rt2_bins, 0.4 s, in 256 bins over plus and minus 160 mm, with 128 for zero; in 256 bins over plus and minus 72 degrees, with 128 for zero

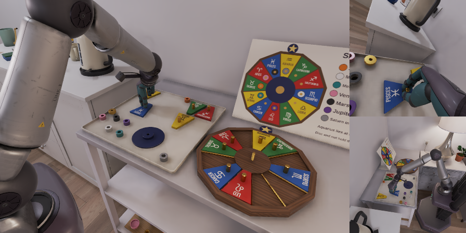R 553 228 32, 0 0 -100, 38 92 0, 4, tips 15 35 124, 24 54 126, 6 55 125, -10 40 61, -21 40 55. Base. Camera 133 -420 462, 56 62 -55, 73 -69 -3

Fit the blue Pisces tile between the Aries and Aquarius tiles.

0 129 122 158 128 128 124 255 128 128 128 128 128 128 128 128 128 128 129 126 128 128 128 128 128 128
